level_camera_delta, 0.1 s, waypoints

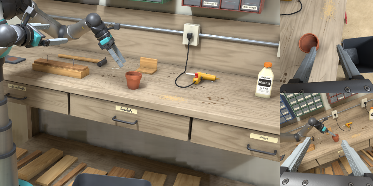R -282 307 1325, 48 14 87, 77 40 -49, 80. L -59 514 1694, 58 81 -4, -13 5 -99, 52. Camera 661, 2 36 93, 100 -5 0

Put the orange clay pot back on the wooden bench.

R500500500 L477493477495495495499
